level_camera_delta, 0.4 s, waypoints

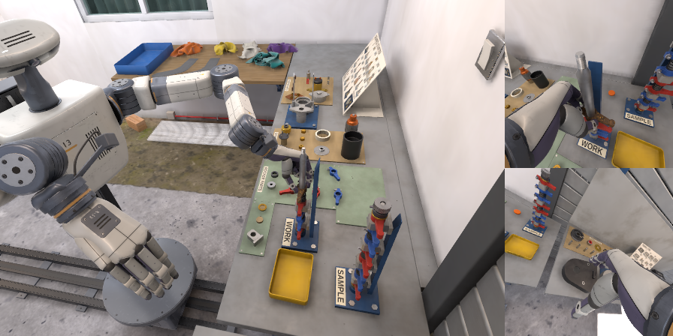R -220 430 258, 0 100 0, 88 0 -48, 96, tips 15 -12 123, 21 106 124, 4 106 125, -13 107 122, -28 104 102. L 88 603 578, 22 87 -45, -89 0 -45, 12, tips 15 -27 124, 15 -64 125, 7 -43 70, -9 -40 62, -21 -40 56. Camera 833, -6 67 74, 100 9 0

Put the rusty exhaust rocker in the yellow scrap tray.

R500500500500500500500 L499432500500500500488t502482495i504520493m500500496r499500497l500500498
